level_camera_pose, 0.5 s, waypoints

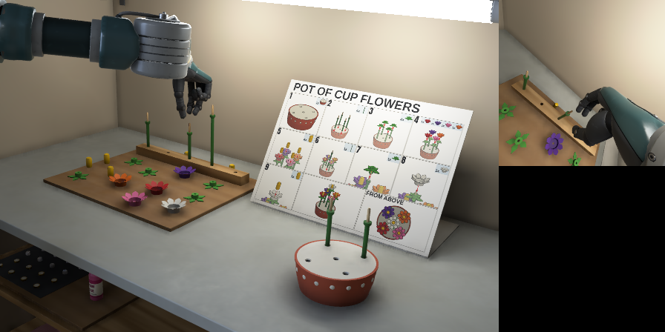R -139 376 1419, 0 100 -1, 46 1 89, 26, tips 15 27 124, 24 68 125, 6 67 125, -10 40 66, -22 39 59. Base. Camera 543, 1 34 94, 100 -3 0
R465594605500600499546501589026t500500500i500500500m500500500r500500500l500500500 B500500500

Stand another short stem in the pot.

R465599612500600499545500589026t500501500r500500499
